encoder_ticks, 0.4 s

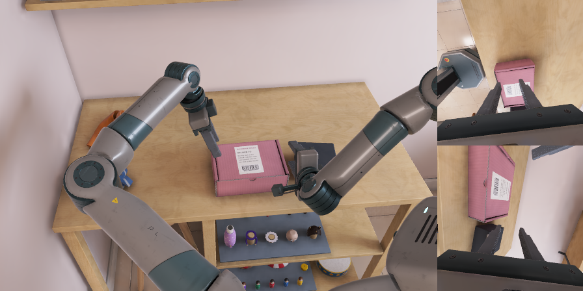R joints 117 0 -115 126 -132 97 42, 599 48 962, 90 -4 -43, 43 1 90, 50. L joints 107 47 -94 88 113 -87 -48, 650 268 970, 0 -29 -96, 100 1 0, 50. Torso joints 561. Base. Camera -143 328 1768, 70 -6 -71, -10 -99 -1
3383,2048,743,3478,542,3146,2528,50,3262,2588,977,3045,3339,1057,1498,50,561,0,0,2048

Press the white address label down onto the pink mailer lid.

3388,2058,743,3484,543,3144,2524,50,3262,2596,984,3032,3346,1047,1481,50,561,0,0,2048
